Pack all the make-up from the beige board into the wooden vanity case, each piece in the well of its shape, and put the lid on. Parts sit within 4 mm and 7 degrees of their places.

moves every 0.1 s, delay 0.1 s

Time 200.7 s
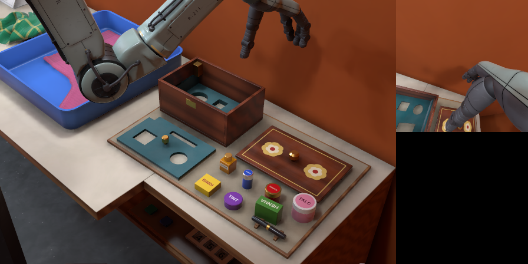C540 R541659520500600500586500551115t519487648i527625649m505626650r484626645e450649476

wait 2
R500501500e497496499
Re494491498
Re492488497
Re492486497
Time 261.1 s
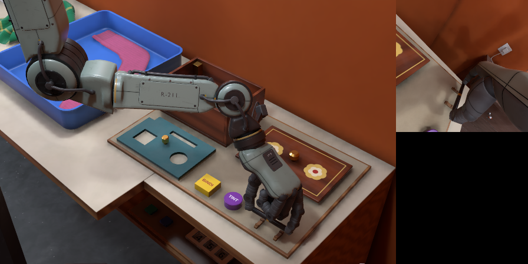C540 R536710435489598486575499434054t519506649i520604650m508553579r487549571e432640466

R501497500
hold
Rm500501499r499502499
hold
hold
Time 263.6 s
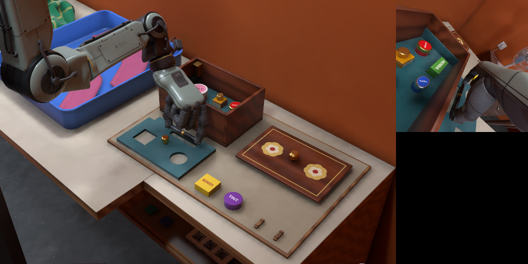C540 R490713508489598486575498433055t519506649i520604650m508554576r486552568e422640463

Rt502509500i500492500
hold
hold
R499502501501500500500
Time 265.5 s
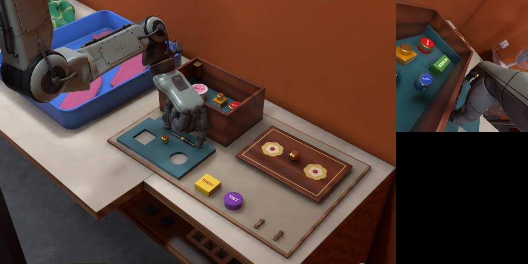C540 R490715508489599487575500434062t520501648i519610650m508554576r486552568e422640464

R500491499501498501500t500501500m500500507r500499506
R501478498501497502500t500502500i501498500m500499510r501498508
R503474494501494505500t500505500i501494500
R506477489502490510500t500508500i500491500
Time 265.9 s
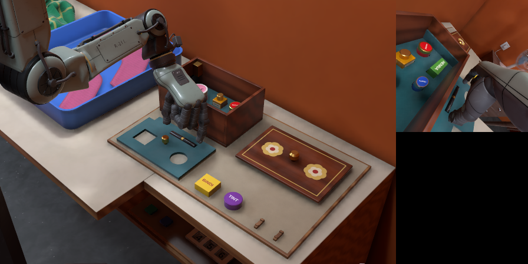C540 R490709507487598488577502436059t520502648i520609650m508552587r486549577e421640462

R507484487503487512500t500511500i500490500
R507491487503487512500t500511500
R507496488502487512500t500510500i500494500
R506498488502487512500t500504500i500495500
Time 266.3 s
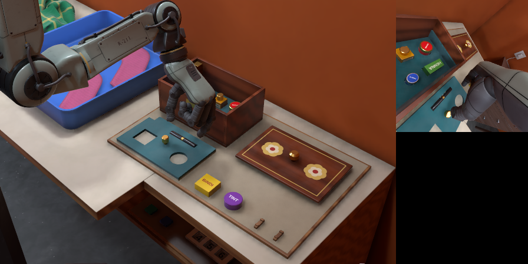C540 R492703502471595488586520452041t520515648i520598650m508552590r487549579e417640460

R506499488502487512500t500503500
R507500487503487511500i500497500m500500499
R507502487503486510500t500499500i500500501
R506502486503485510500t500500501i500499500
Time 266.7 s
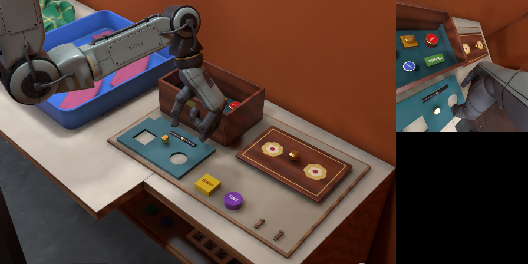C540 R494702496457589485588538472035t520519648i520593650m508552590r487549579e418640463

R506501486504484508500t500504500i500495500m500500499r500500499
R506501486504484506500t500501500i500499500m500500501r500500501
R505501485505484504500i500501500r500500501
R505501484506483502500
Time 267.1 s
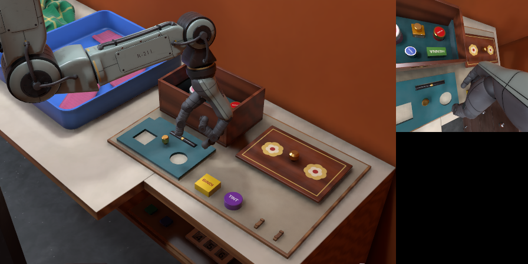C540 R497703489451585479587549496033t520520649i520591650m508552589r487548579e420640464

R505501484506483499500
R504500485507484497500
R503500485508485495500
R503500485508485494500
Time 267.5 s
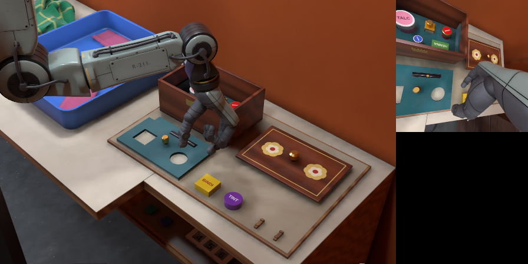C540 R500703481460589477585545527035t520519649i520593650m508552590r487549580e414640464

R503500486508486492500
R503500486508487491500
R502500486509487491500
R502500486509487491500
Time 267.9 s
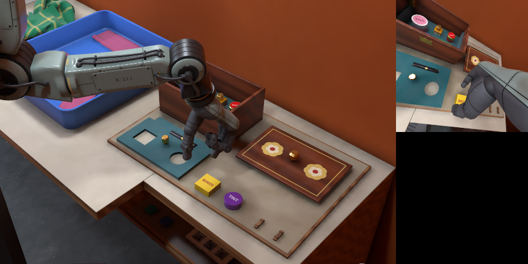C540 R501704476474595482582531547035t520519649i520593650m508552590r487549580e408639465

R502502486509488491500
R503503487509488491500
R503504487508488492500
R502507487507488492500
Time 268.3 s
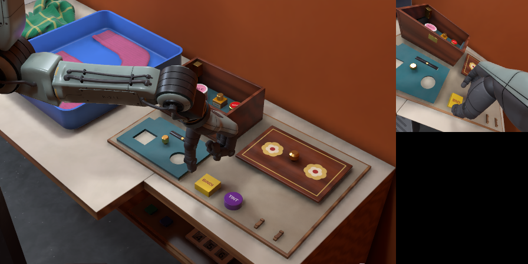C540 R503705471491599492575512565035t520519649i520593650m508552590r487549580e405638470

R502512490506491493500
R501516493504494496500
R501512496502497498500
R500505499
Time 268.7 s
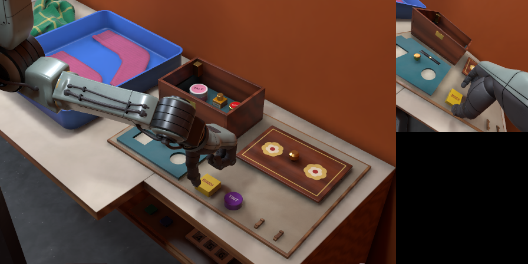C540 R504710467500600500567500575035t520519649i520593650m508552590r487549580e409639472

hold
hold
hold
R500506501
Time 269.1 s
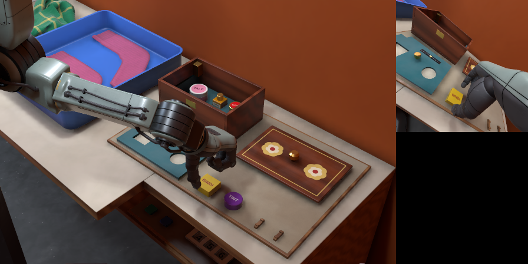C540 R504711467500600500567500575035t520519649i520593650m508552590r487549580e409639472

R500512501499500500500
R500514501
R500511500t500502500i500499500
R500507500t500505500i500495500
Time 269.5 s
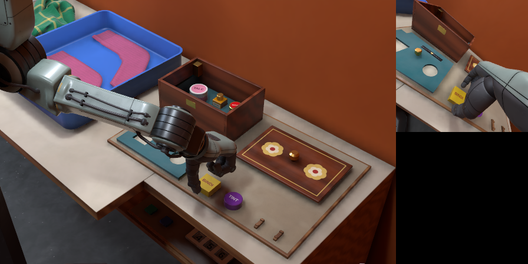C540 R504716467500600500567500575035t520519649i520593650m508552590r487549580e410639472

R501504500
Rt500504500i500495500
Rt500504500i500495500
Rt500504500i500495500
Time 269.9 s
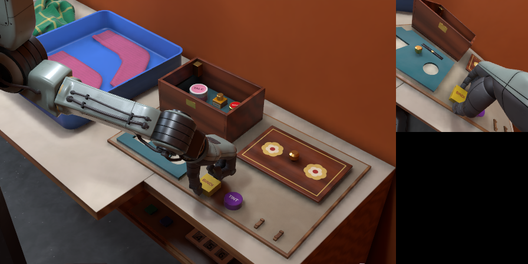C540 R505717467500600499567500575027t520524649i520587650m508552590r487549580e410639471

Rt499504500i500495500
Rt500502499i500497499m500500499r500500499
R500498500t501506499i501494499m500500497r500500497
R500490500t501510498i501491498m500499496r500500496
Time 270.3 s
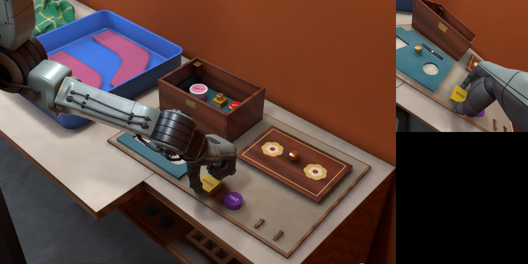C540 R504717467500600499567500575025t519525649i520585650m508552589r487549579e410639471

R499482500m500500496r500500496
R500481500t500511498i501490498m500500496r500500497
R500484500m500500496r500500497
R500490500m500500496r500500497
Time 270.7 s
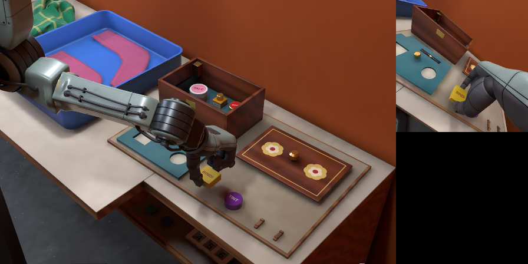C540 R505710467500600499567500575023t520527648i520584650m508552584r487549575e409639472

Rm500500496r500501497
Rm500500496r500501497
hold
Rt501510498m500501497r500501497
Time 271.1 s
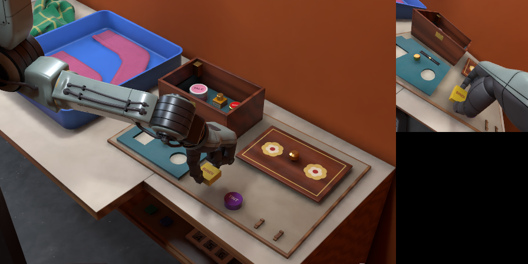C540 R505708467500600499567500575023t519527648i520584650m508552578r487550570e409639472

hold
R499499501500499501500
R496494504500495500500m500501499r499501499
R492490508500491500500
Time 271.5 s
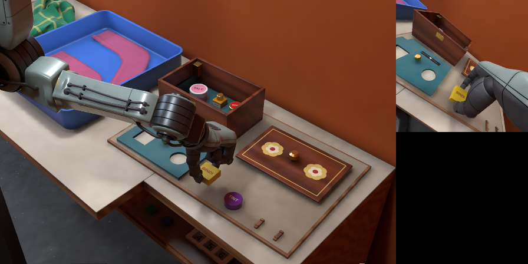C540 R504708468500600499565501576023t519527648i520584650m508553576r487551568e409639472

R487492513500487500500
R485497517500483500500
R484499518501481500500
R484499518501481500500
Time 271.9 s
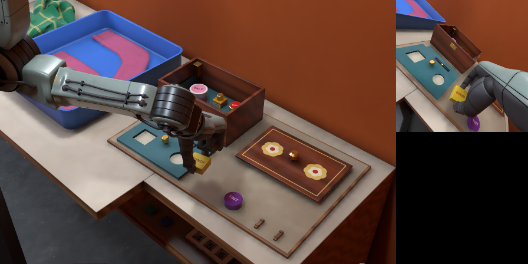C540 R497705475501600499543500590023t519527648i520584650m508554576r486551568e407639472

R483500518501481500500
R483500518501481500500
R483499518501481500500
R483499518500481501500
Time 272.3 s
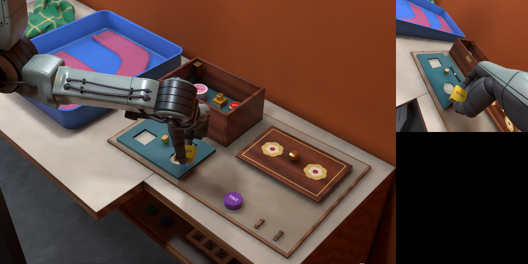C540 R491705482501600500519500598023t519527648i520584650m508554576r486551568e406639471

R484499518500481501500
R484499518501482500500
R484499518501482500500
R483499518501481500500
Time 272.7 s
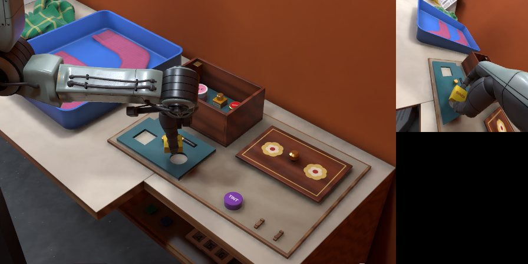C540 R482704491501600500486500599023t519527648i520584650m508554576r486551568e406639468

R483499518501481500500
R483500518501481501500
R484500518501481501500
R484499518501482500500
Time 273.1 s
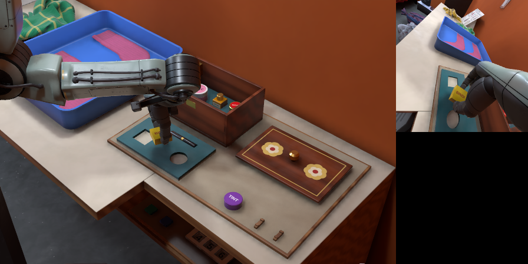C540 R475704499501600501457500590023t519527648i520584650m508554576r486551568e407639464

R484499518501482500500
R484501517501482501500
R484506516501483501500
R486512515501485500500
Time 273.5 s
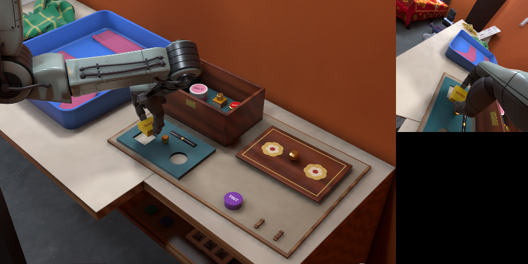C540 R468704506501600501437499577023t519527648i520584650m508554576r486551568e409639462

R491518510501490500500
R495520505501495501500
R498513502501498500500
hold
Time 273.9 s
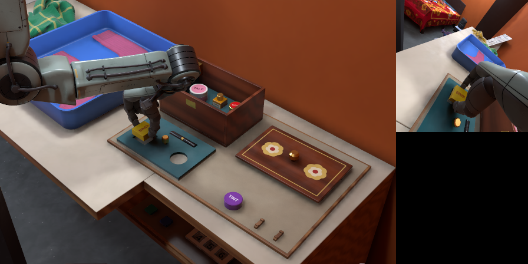C540 R465712510500600502427499568023t519527648i520584650m508554576r486551568e411639462

R500500500500500500500
R500500500
Rt502509499
hold
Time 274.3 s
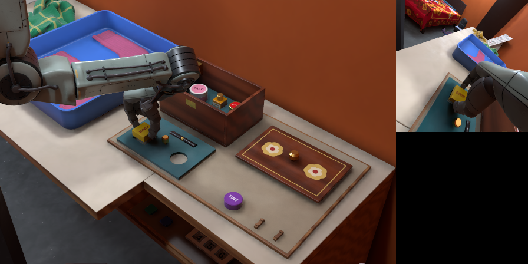C540 R465713510500600502426499568024t520527648i520584650m508554576r486551568e412639462

hold
R501502500500499502500
R501504501500498503500
R501505501500498502500
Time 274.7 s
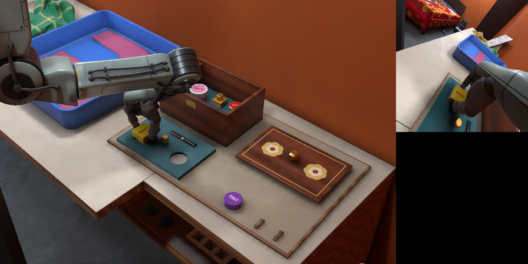C540 R465713510499600502426497567024t521526649i520584650m508554576r486551568e413639462

R501505501
R500503500
hold
hold
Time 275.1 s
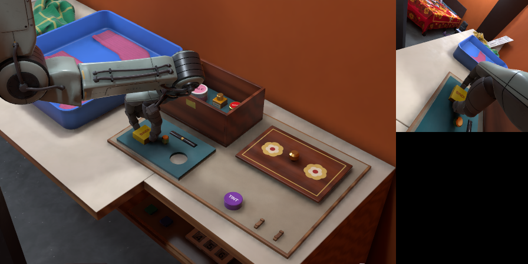C540 R465715510497600502425497566024t521527649i520584650m508554576r486551568e415640463

hold
R500501500t500505499i501495499
Rt500501500i500499500
Rt500499500i500501500
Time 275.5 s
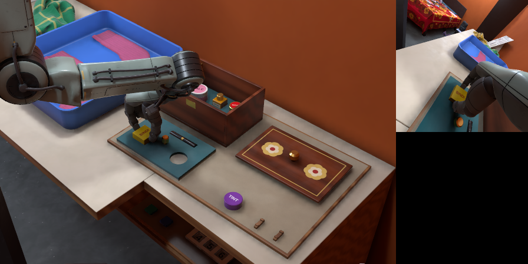C540 R465715510497600502425497566025t520526649i520585650m508554576r486551568e415640463

hold
Rt500499500i500501500
Rt500499500i500501500
Rt500497500i500503500
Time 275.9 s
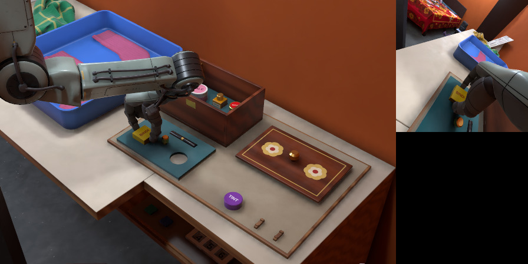C540 R465715510497600502425497566027t520524649i520587650m508554576r486551568e415640463

hold
Rm500499504r500499503
R500498500i500501500m500499507r501498507
R501487500m500500507r501497508
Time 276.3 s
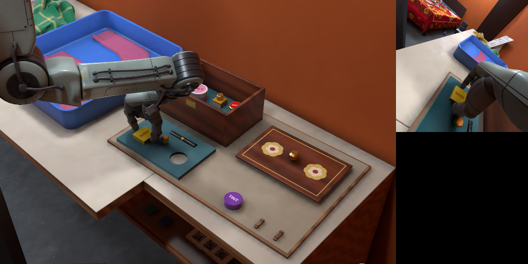C540 R465715510497600502425497566030t520522649i520589650m508553578r486551569e415640463

R503476497500501500500t499499500i500502500m500500507r500499507
R512473487500504499500t499498500i500503500m499500506r500500505
R522476476500508498500i500502500m499499505r500500503
R530486468501510497500
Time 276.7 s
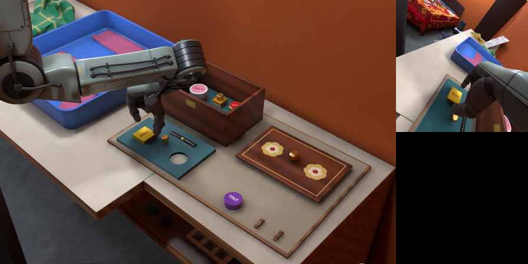C540 R468705507499600503428497569033t520521649i519592650m508553587r486549578e413640463

R535497464501511497500r500500501
R536501463500512497500
R536501462500513497500
R535501462500513496500
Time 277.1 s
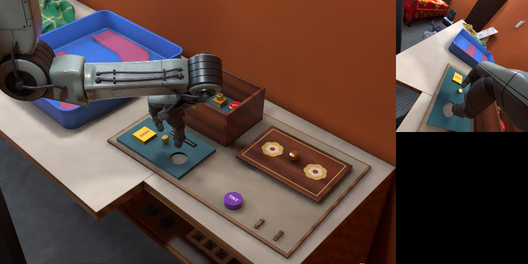C540 R483703491504600505441498581033t519520649i520592650m507552589r487549580e417640466

R535502462500512496500
R535502462500512496500
R536501462500512496500
R536501462500512497500
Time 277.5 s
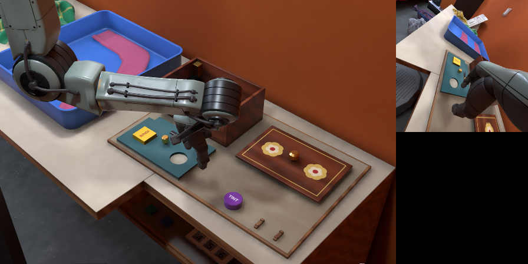C540 R501704472511599506460499591033t519520649i520592650m507552589r487549580e429640465

R536502463500512497500
R534504464500512496500
R530507468500510496500
R519513480499507498500
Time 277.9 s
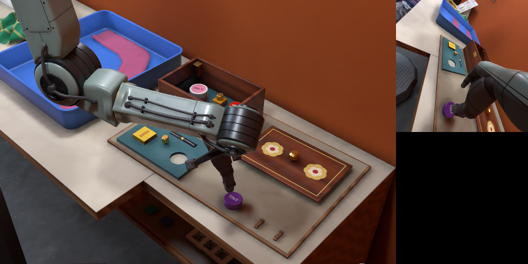C540 R514705458515599505474499597033t519520649i520592650m507552589r487549580e438639460

R509517491499503499500
R502512498
R500503500
hold
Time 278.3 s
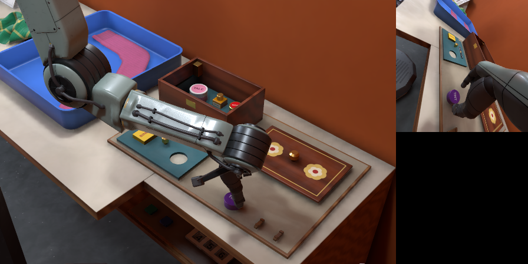C540 R518711454516599504478499598033t519520649i520592650m507552589r487549580e443638457

hold
hold
R501507501
R501513502499500499500
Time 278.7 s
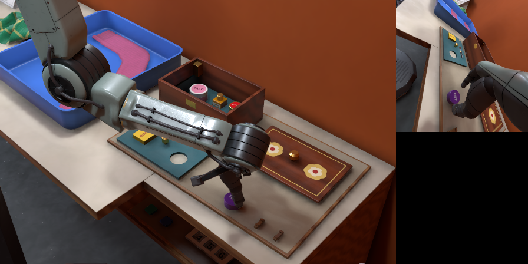C540 R518711454517598504478500598033t519520649i520592650m507552589r487549580e443638458

R500514501
R499512500t500502500i500498500
R499507500t500505500i500495500
R500503500t500505500
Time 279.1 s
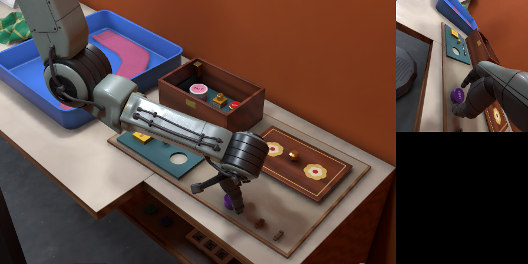C540 R518717455517598503478501598032t519521649i520591650m507552589r487549580e444638457

R500502500t500505500i500495500
Rt500504500i500495500
Rt500504500i500495500
Rt500504500i500495500
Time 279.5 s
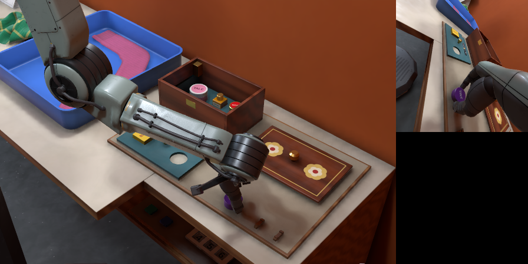C540 R518717455518598503478501598023t520527649i520586650m507552589r487549580e444638457

Rt500503499i500497499
R500498500t500506499i500493499m500500498r500500498
R500490500t501510498i501490498m501500496r500500496
R500482500
R500480500t501511498i502489498m500500496r500500497
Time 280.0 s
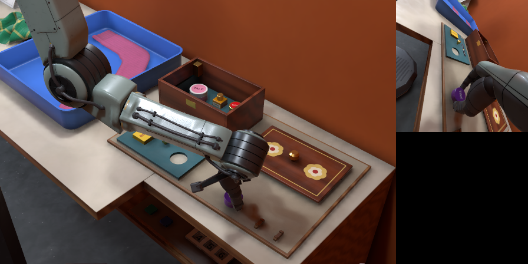C540 R518713455518598503478501598021t520528649i520584650m508552586r487549576e443638458

R500483500m500500496r500500497
R500491500m500500496r500500497
R500497500m500500496r500501497
Rm500500496r500501497
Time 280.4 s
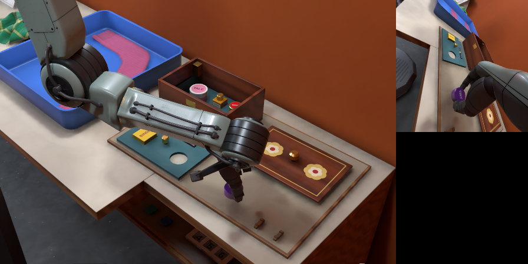C540 R518708455518598503478501598021t520528649i520584650m508552581r487549573e442638458

hold
Rm500501497r500501497
hold
R499499501
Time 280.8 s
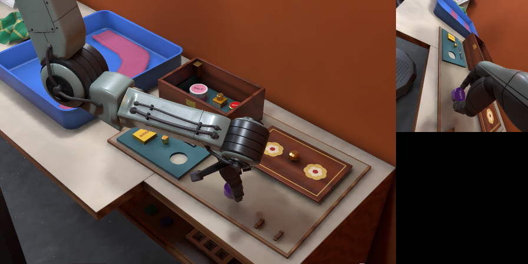C540 R518708455518598503478501598022t520528649i520584650m508553577r486550569e442638458

R495495506500498500500m500501499r500501498
R488491514500495500500
R479494523500492500500
R471499531501490500500
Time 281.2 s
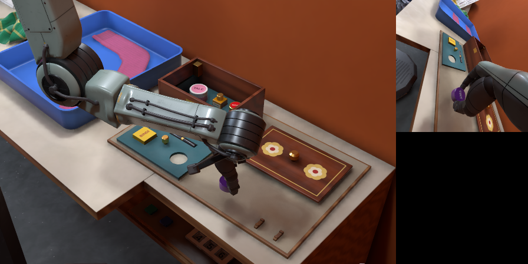C540 R514706459517598504473501596022t520528649i520584650m508554576r486551567e439639460

R468501535501488500500
R468502535501487500500
R468502535501487501500
R468502535501488501500
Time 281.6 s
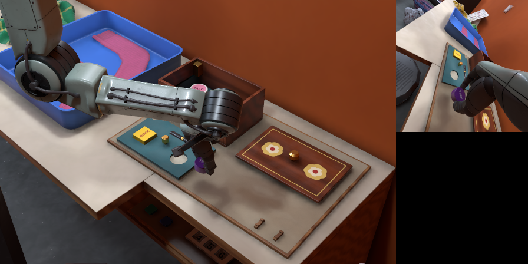C540 R498706477516598508454500589022t520528649i520584650m508554576r486551567e425640466

R470504533501489500500
R474508529501490500500
R483513519501493501500
R492515509501497501500
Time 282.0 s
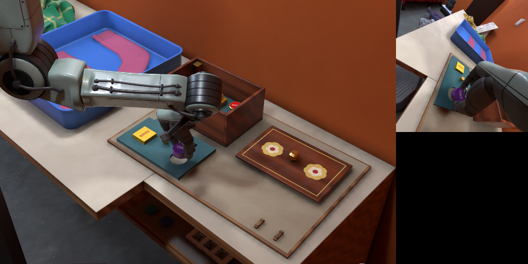C540 R488709488515598510442500581022t520528649i520584650m508554576r486551567e417640467

R499510502
R500504500
hold
hold
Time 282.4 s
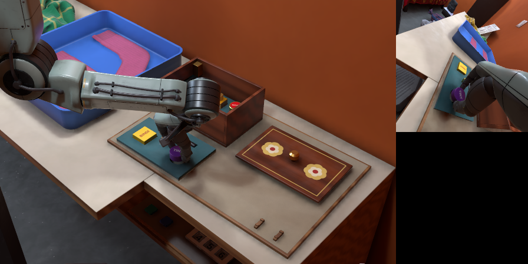C540 R487713490514598511441499581022t520528649i520584650m508554576r486551567e417640467

hold
hold
R501502501500500499500
R501504502
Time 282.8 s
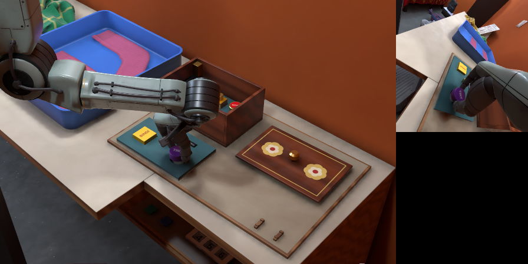C540 R487713490514598511441499581022t520528649i520584650m508554576r486551567e417640467

R500505501
R500505500
R500503500
hold
